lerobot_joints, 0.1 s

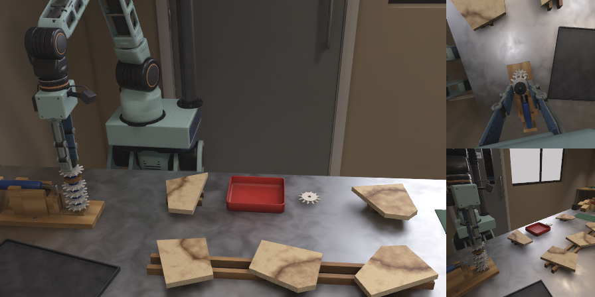R joints 15 13 11 101 -3 65 -100, 478 -44 174, 1 0 -100, 99 12 1, 38. Torso joints 301. Camera 1420 468 743, -87 -13 -48, -14 99 -2
{"j1.pos": 15.3, "j2.pos": 13.5, "j3.pos": 11.3, "j4.pos": 101.4, "j5.pos": -3.0, "j6.pos": 65.1, "j7.pos": -99.9, "grip.pos": 27, "t1.pos": 301.4}

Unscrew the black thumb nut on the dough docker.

{"j1.pos": 12.2, "j2.pos": 13.4, "j3.pos": 7.9, "j4.pos": 101.3, "j5.pos": -2.3, "j6.pos": 65.1, "j7.pos": -73.9, "grip.pos": 27, "t1.pos": 301.4}
